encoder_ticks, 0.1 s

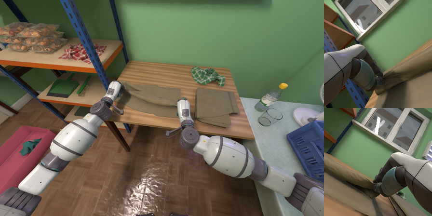R joints 47 42 -60 120 -51 -66 89, 680 -112 831, 79 -2 -61, 61 -3 79, 0, tips 20 46 153, 30 61 155, 5 60 153. L joints 38 39 -24 102 -34 -21 67, 827 283 835, 79 -2 -61, -60 16 -78, 0, tips 22 -40 152, 30 -59 153, 5 -53 151. Torso joints 438. Base. Head 0 52. Camera 211 0 1386, 62 0 -78, 0 -100 0
2586,2530,1361,3418,1470,1300,3058,0,20,46,153,30,61,155,5,60,153,2486,2496,1772,3210,1666,1813,2807,0,22,-40,152,30,-59,153,5,-53,151,438,0,0,2048,2048,2636

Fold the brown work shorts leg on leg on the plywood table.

2577,2530,1358,3417,1444,1300,3068,0,26,81,138,28,36,143,6,51,148,2468,2484,1792,3213,1647,1826,2813,0,26,-73,139,28,-37,143,7,-49,148,438,0,0,2048,2048,2636
